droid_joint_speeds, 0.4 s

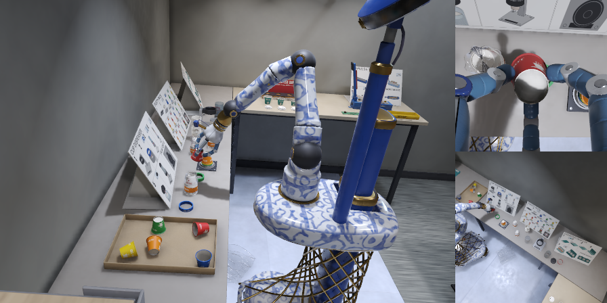R joints 89 26 63 129 130 -14 -55, 467 -213 173, 51 -8 -86, -36 -93 -12, 38, tips 0 -28 147, 23 12 146, -23 13 147. Torso joints 545. Base. Camera 359 1111 877, -1 -89 -46, -100 -3 7

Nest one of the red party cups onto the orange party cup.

[0.10, 0.29, -0.24, -0.34, 0.05, -0.45, -0.19, 0.84, 0.000, 0.000, 0.000, 0.000, 0.003, 0.000, -0.002, -0.004, 0.000, -0.001, 0.000, 0.000, 0.000]
